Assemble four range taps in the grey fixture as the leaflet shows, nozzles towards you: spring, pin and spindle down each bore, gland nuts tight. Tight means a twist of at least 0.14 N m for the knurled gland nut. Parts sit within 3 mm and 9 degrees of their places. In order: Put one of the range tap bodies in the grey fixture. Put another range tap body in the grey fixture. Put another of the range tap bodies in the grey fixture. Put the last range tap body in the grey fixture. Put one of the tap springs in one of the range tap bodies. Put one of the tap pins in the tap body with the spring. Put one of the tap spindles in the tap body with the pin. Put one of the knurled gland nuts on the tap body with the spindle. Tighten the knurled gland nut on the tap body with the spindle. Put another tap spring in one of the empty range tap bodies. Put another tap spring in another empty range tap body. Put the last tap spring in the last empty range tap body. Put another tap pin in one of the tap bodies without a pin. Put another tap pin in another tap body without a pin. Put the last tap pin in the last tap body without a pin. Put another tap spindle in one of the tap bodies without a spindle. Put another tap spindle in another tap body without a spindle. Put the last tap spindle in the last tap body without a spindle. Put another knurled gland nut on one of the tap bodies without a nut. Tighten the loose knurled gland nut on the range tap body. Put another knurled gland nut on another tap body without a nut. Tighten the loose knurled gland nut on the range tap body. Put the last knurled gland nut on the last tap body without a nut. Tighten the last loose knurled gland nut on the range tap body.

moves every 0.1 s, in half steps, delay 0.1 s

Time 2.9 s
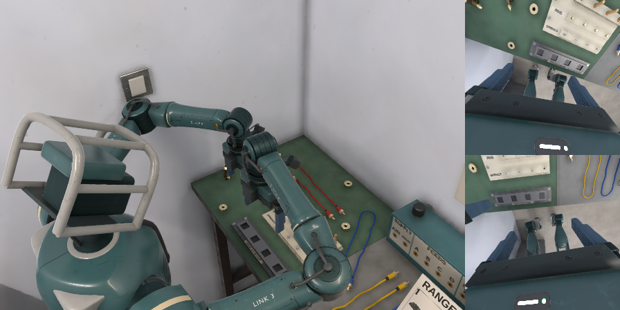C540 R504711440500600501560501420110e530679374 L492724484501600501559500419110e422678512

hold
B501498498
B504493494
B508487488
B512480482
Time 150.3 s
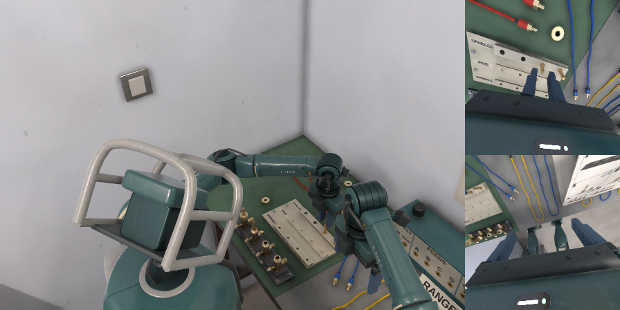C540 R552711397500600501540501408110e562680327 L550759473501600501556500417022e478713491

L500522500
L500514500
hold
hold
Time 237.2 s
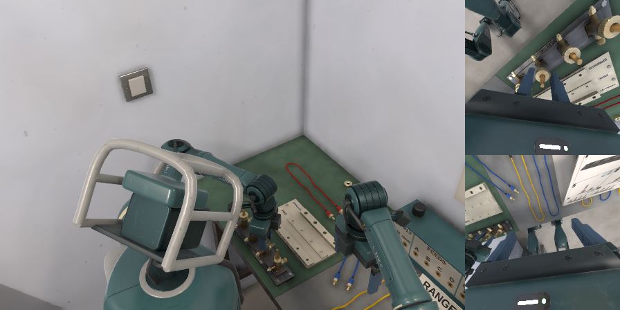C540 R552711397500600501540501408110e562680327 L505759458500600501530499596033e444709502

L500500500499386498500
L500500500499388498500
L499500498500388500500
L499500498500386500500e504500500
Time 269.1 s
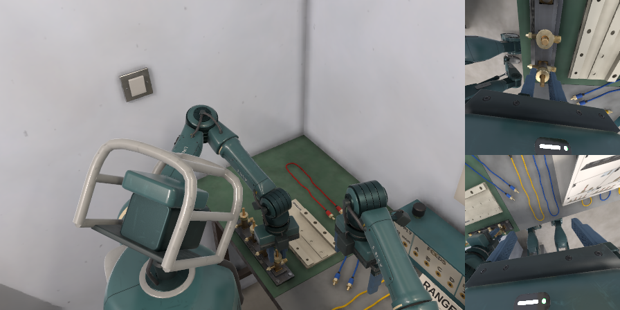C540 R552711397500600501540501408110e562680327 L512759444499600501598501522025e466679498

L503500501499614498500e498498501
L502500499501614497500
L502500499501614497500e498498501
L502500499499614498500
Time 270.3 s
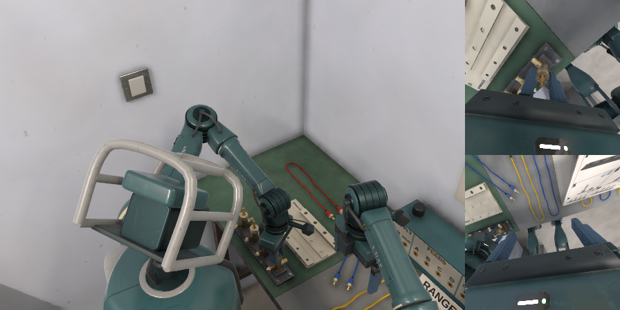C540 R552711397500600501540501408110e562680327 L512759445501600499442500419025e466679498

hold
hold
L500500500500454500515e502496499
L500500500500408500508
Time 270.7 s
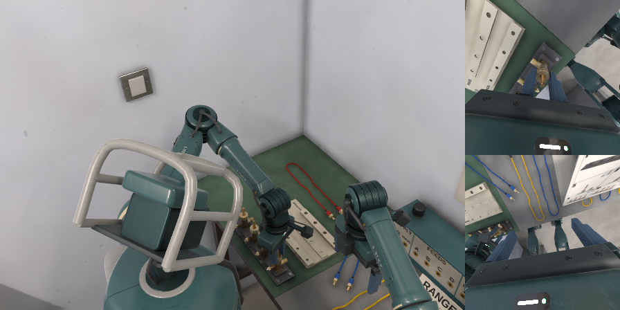C540 R552711397500600501540501408110e562680327 L512759445501600499440500420025e466679498

L500500500500388500500e502496499
L500500500498388501500
L500500500498388501500
L500500500500386500500e500500500
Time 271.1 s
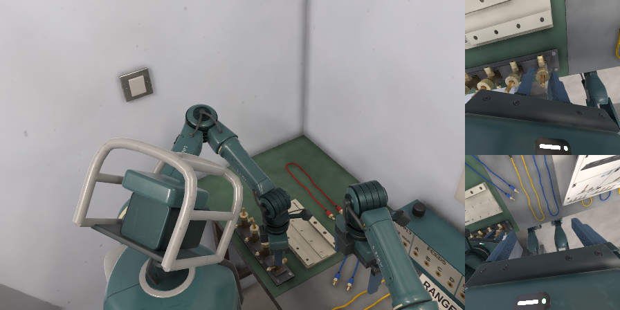C540 R552711397500600501540501408110e562680327 L512759444501600500515500401033e466678498

L500500500500386500500
L500500500500386500500e500496500
L500500500498386501500
L500500500500386500500
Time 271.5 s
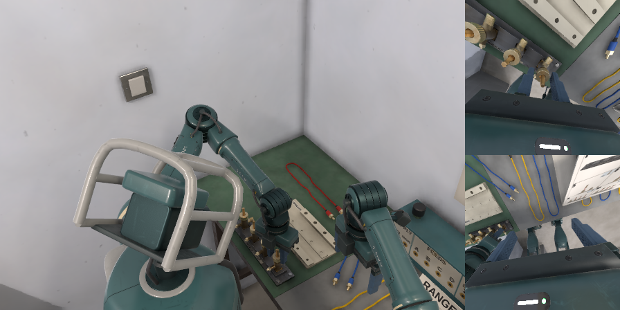C540 R552710397500600501540501408110e562680327 L512759444501600501583500444033e466679498

L500500500500388500500e500500500
L500500500500388500500
L500500500500386500500e500498500
L500500500500386500500
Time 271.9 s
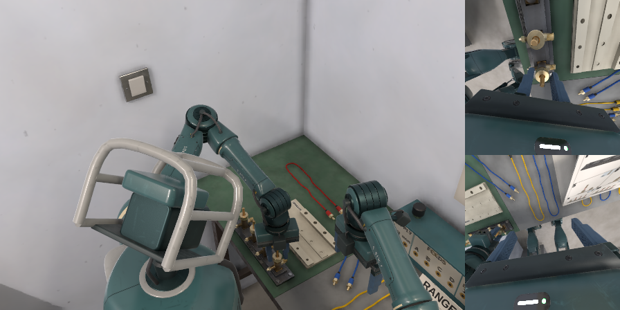C540 R552711397500600501540501408110e562680327 L512759444500600501597500522033e466679498

L499500498500386500500e502496499
L499500498500388500500
L500500500500388500500
L500500500500386500500e498498501
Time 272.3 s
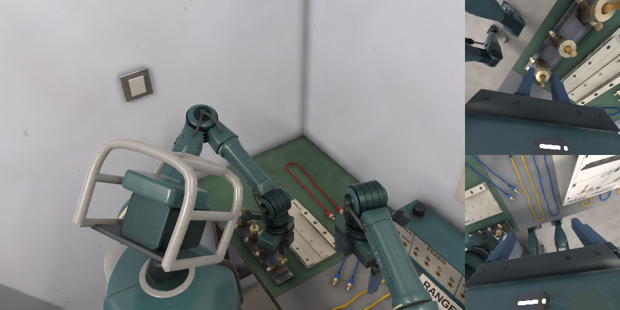C540 R552711397500600501540501408110e562680327 L512759444499600501550500586033e466678498

L500500500500386500500
L500500500500388500500
L500500500500388500500e500496500
L500500500500386500500
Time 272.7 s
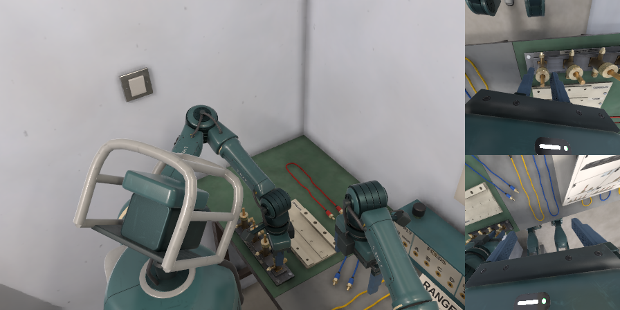C540 R552711397500600501540501408110e562680327 L512759444499600500471500596033e466679498

L500500500500386500500
L500500500500386500500e500498500
L500500500500386500500
L500500500500388500500
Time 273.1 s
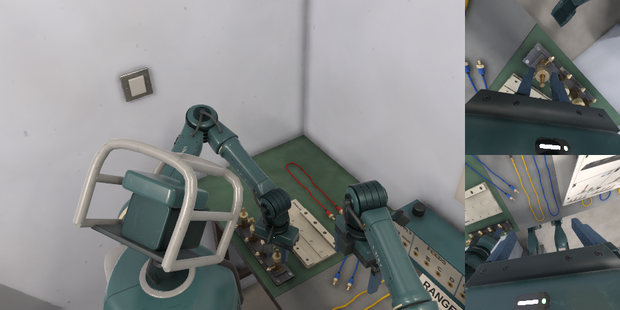C540 R552711397500600501540501408110e562680327 L513759444500600499410500543033e466678498

L500502500500388500500e500498500
L500500500500394500500
L500500500500432500500
L500500500500474500500
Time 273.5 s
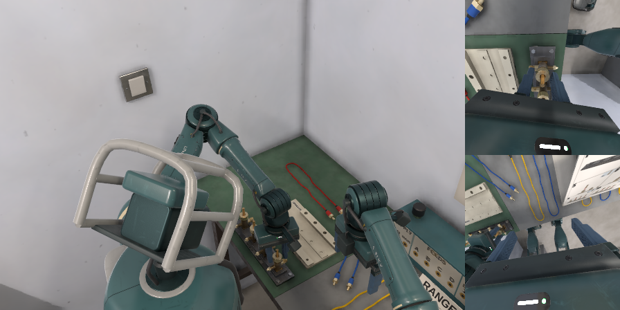C540 R552711397500600501540501408110e562680327 L513759444501600499405500469033e466678498

hold
hold
L500500500500546500481
L500500500500592500500
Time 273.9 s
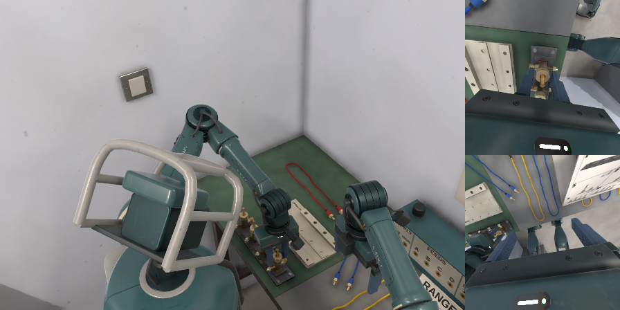C540 R552711397500600501540501408110e562680327 L512759444501600499406500467033e466678498

L500500500500612500500e500498500
L500500500500612500500
L500500500500614500500
L500500500500614500500e500498500
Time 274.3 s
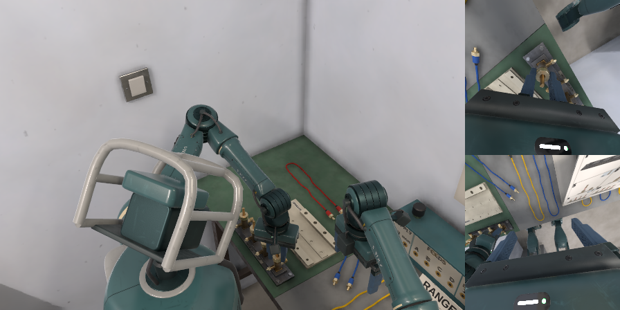C540 R552711397500600501540501408110e562680327 L513759444500600499410500544025e466678498

L500500500500614500500
L500500500500614500500
L500500500500614500500e500498500
L500500500500614500500
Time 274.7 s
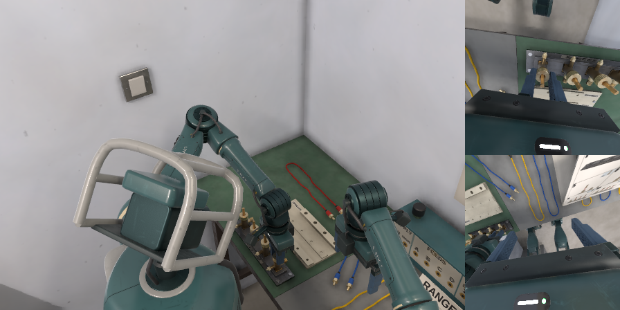C540 R552711397500600501540501408110e562680327 L512759444499600499472500596025e466679498

L500500500500612500500
L500500500500614500500e500498500
L500500500500614500500
L500500500500614500500
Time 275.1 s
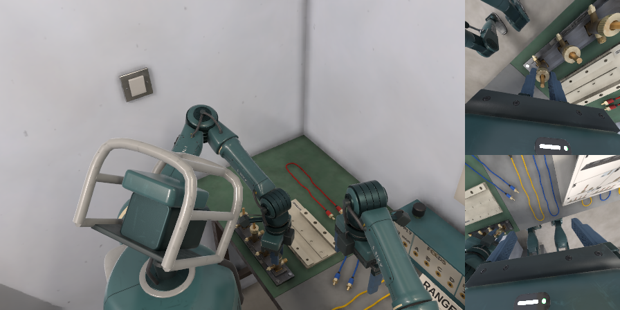C540 R552711397500600501540501408110e562680327 L512759444499600500551500586025e466679498

L500500500500614500500e500498500
L500500500499614498500
L500500500500614500500
L500500500500612500500e500498500
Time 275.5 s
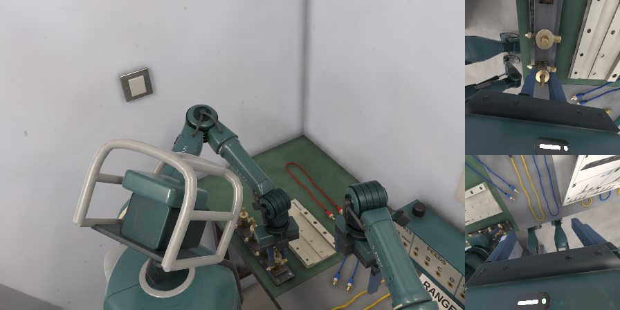C540 R552711397500600501540501408110e562680327 L512759444500600501598500521025e466678498

L500500500500612500500
L500500500500614500500
L500500500500614500500e500498500
L500500500500614500500
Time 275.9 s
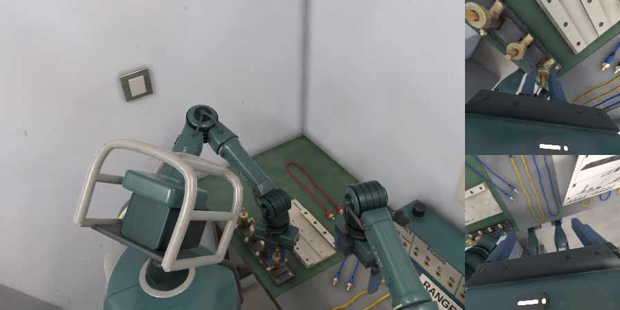C540 R552711397500600501540501408110e562680327 L512759444500600501582500443025e466679498

L500500500500614500500
L500500500500614500500e500498500
L500500500500612500500
L500500500500614500500
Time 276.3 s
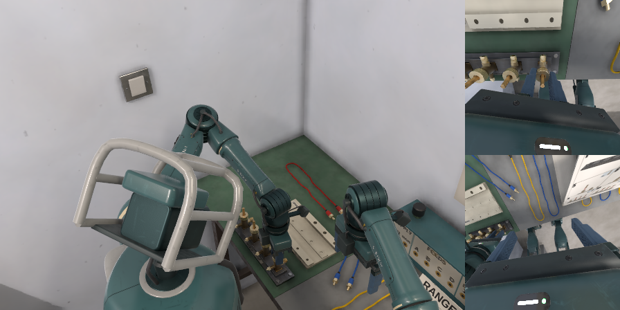C540 R552711397500600501540501408110e562680327 L512759444501600500515500401025e466678498

L500500500500614500500e500498500
L500500500500606500500
L500500500500568500500
hold
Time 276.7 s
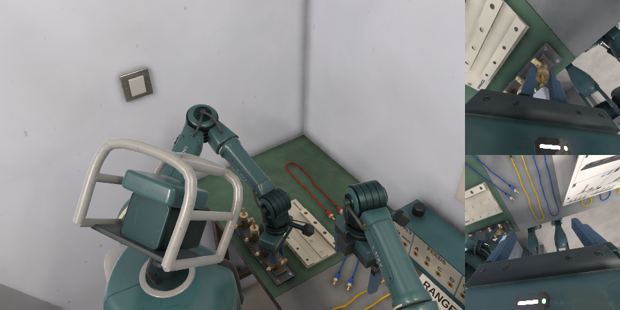C540 R552711397500600501540501408110e562680327 L512759444501600500442500419025e466678498

hold
L500500500500500500500
L500500500500494500515
L500500500500456500508
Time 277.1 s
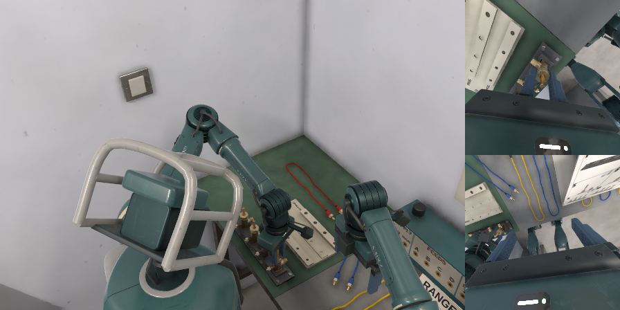C540 R552711397500600501540501408110e562680327 L512759444501600500438500421025e466678498

L500500500500416500500e498496501
L500500500500396500500
L500500500500392500500
L500500500500390500500e500498500
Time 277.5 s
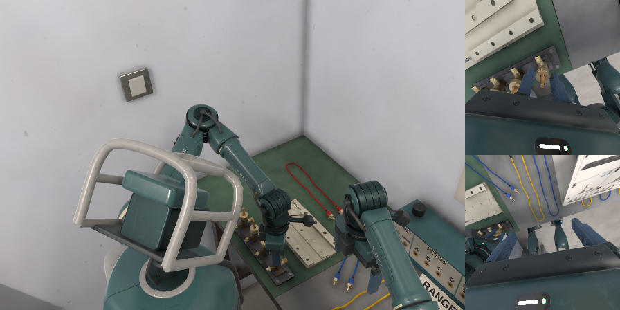C540 R552711397500600501540501408110e562680327 L512759444501600500492500400033e466678498

L500500500500392500500
L502500499500392500500
L502500499499392498500e498498501
L500500500499390498500
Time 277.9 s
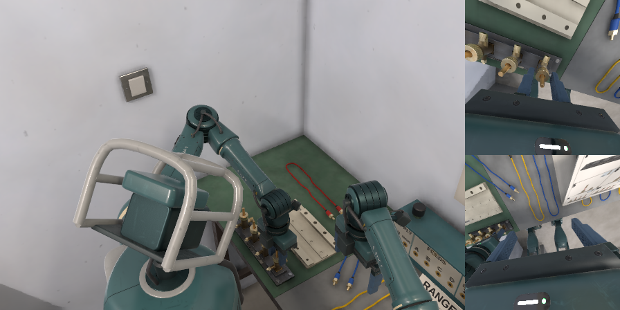C540 R552711397500600501540501408110e562680327 L512759444501600501565500424033e467679498

L500498500500390500500
L500500500498392501500e498502501
L500500500498392501500
L500500500500392500500e498498501
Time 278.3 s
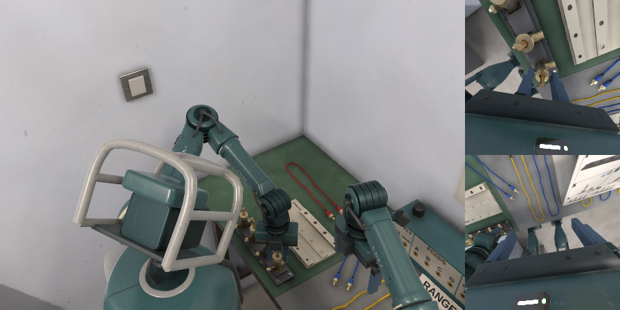C540 R552711397500600501540501408110e562680327 L512759444500600501600500493033e466679498

L500500500500392500500
L499500498500392500500e500498500
L499500498500392500500
L500500500500390500500
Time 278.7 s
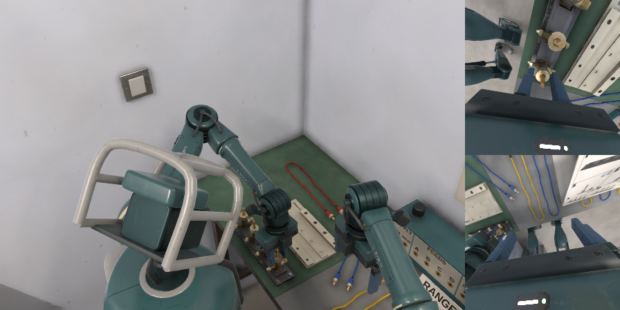C540 R552711397500600501540501408110e562680327 L512759444499600500576500565033e466679498

L500500500500390500500e500498500
L500500500500392500500
L500500500500392500500
L500500500500392500500e500498500
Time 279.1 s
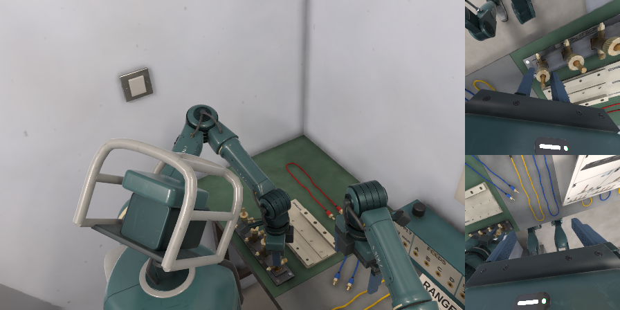C540 R552711397500600501540501408110e562680327 L512759443499600500507500600033e466678498

L500500500500390500500
L500500500500392500500
L500500500498390501500e498500501
L500500500498392501500
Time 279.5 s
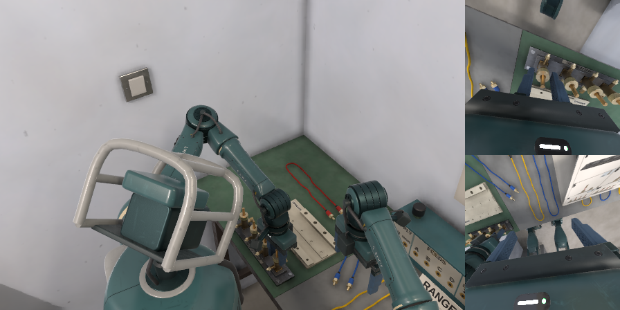C540 R552711397500600501540501408110e562680327 L512759444500600499434500575033e466679498

L500500500500392500500
L500500500500390500500e500500500
L500500500500398500500
L500500500500434500500
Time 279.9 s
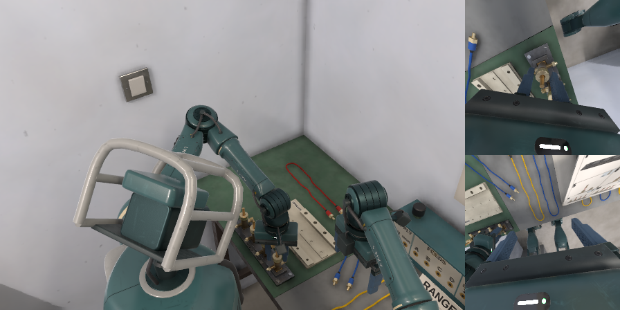C540 R552711397500600501540501408110e562680327 L513759444501600499400501507033e466679498

hold
hold
hold
L500500500500544500486
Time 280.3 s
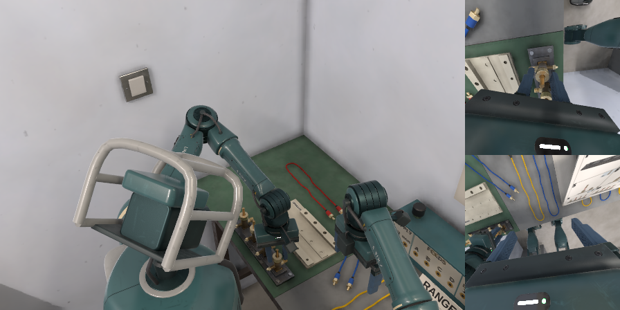C540 R552711397500600501540501408110e562680327 L512759444501600499401501487033e466679498

L500500500500588500500e502494496
L501500502500608500500
L501500502500608500500
L501500502502608499500
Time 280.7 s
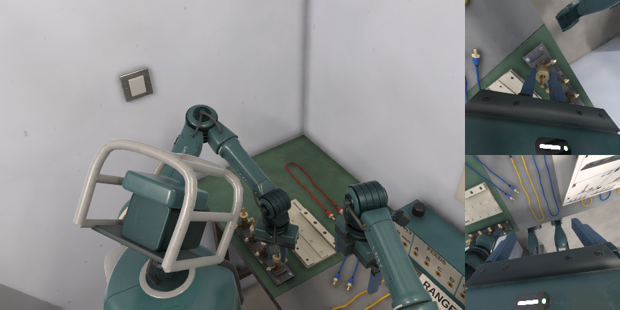C540 R552711397500600501540501408110e562680327 L512759444500600498411501545025e466679498

L500500500502608499492e503496498
L500500500502610499500
L502500499500608500500
L503500501500608500500e502498499
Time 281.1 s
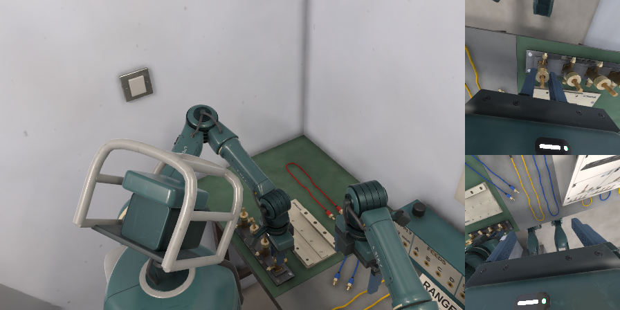C540 R552711397500600501540501408110e562680327 L512759444499600500469500595025e466679498

L502500499499610498500
L500500500499610498500
L500500500500608500500e500498500
L500500500500610500500
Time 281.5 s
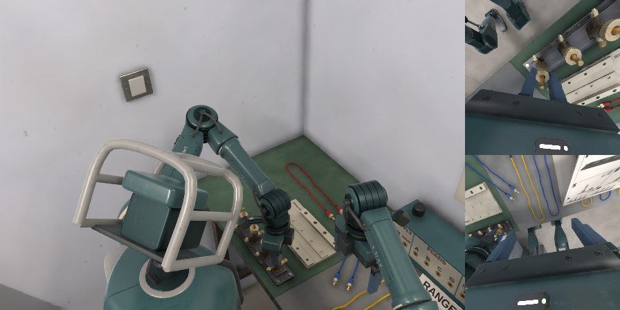C540 R552711397500600501540501408110e562680327 L512759444499600500545500589025e466679498

L500500500500610500500
L500500500500608500500e500498500
L500500500500608500500
L500500500500608500500
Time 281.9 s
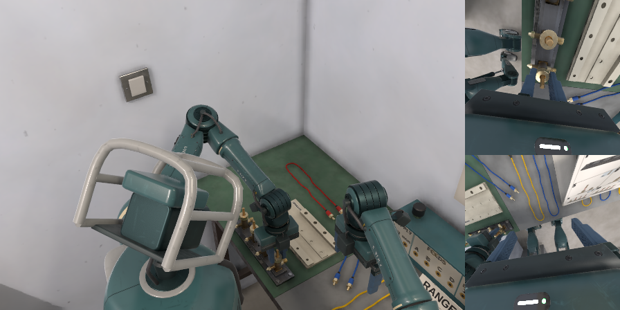C540 R552711397500600501540501408110e562680327 L512759444499600501595500531025e466679498

L500500500500610500500e500498500
L500500500500608500500
L500500500500608500500
L500500500500610500500e500498500
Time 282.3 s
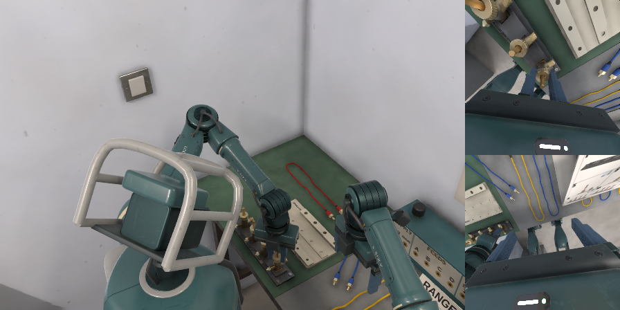C540 R552711397500600501540501408110e562680327 L512759444500600501589500455025e466678498

L500500500500610500500
L500500500500610500500
L500500500500496500504e500500500
hold
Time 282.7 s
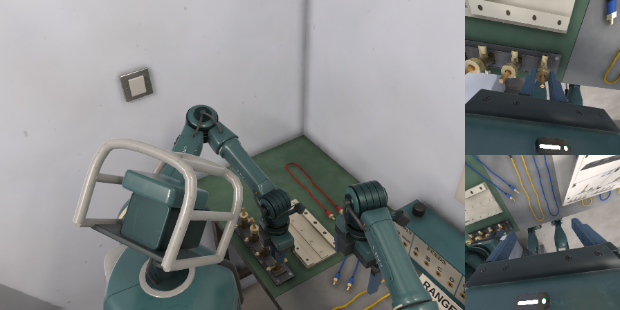C540 R552711397500600501540501408110e562680327 L512759444501600500538500407025e466679498

hold
hold
hold
hold
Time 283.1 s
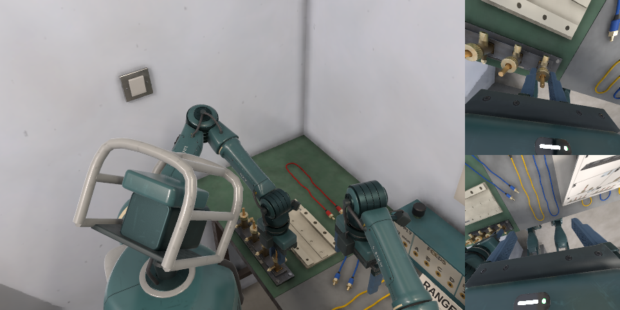C540 R552711397500600501540501408110e562680327 L512759444501600501558500419025e466678498

L500500500500544500500
L500500500500582500500
L500500500500566500500
hold
